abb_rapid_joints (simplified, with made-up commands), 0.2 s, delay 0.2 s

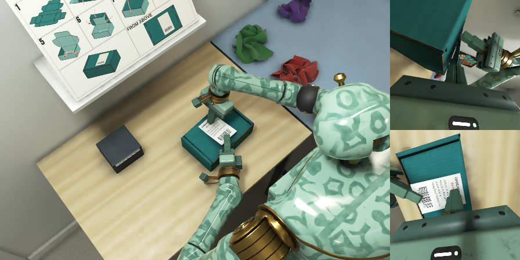R joints 53 3 -45 80 90 -125 -2, 498 7 94, -4 25 -97, 99 10 -1, 0. L joints 22 37 -70 116 113 36 -5, 408 11 92, 76 -63 -13, 18 2 98, 0. Torso joints 325. Base. Camera 27 419 1253, 37 -27 -89, -63 -78 -3
T_ROB_R: MoveAbsJ [52.8,3.2,-45.1,80.0,90.2,-125.3,-1.7], v10, fine, tool0;
T_ROB_R: g_MoveTo 0.0;
T_ROB_L: MoveAbsJ [21.6,36.8,-70.2,115.8,113.3,35.6,-5.4], v10, fine, tool0;
T_ROB_L: g_MoveTo 0.3;
Set_torso [325.0];
Set_base [0.0,0.0,0.0];

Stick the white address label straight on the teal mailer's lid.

T_ROB_R: MoveAbsJ [52.2,3.0,-45.1,79.2,88.7,-124.0,-3.2], v20, fine, tool0;
T_ROB_R: g_MoveTo 0.3;
T_ROB_L: MoveAbsJ [21.7,36.9,-70.2,115.8,113.5,35.6,-5.5], v10, fine, tool0;
T_ROB_L: g_MoveTo 0.0;
Set_base [-0.1,0.0,0.0];
